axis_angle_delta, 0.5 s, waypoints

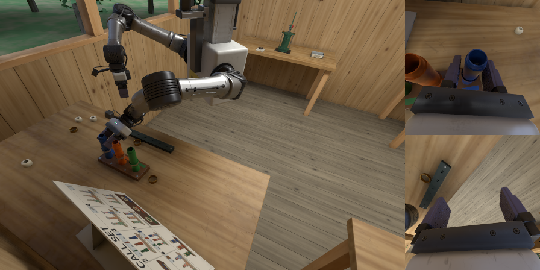R 461 -81 199, 1 0 -100, -6 -100 0, 94. L 594 161 110, 85 31 -42, 35 -94 0, 41. Base. Camera 527 841 692, -38 -64 -67, -89 46 6

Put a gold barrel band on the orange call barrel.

right position: 0.0 0.0 0.0
left position: -3.3 -0.7 5.6; rotation: -0.35 0.94 0.03 15.5; gripper: 8.1
base: 0.0 0.0 0.0
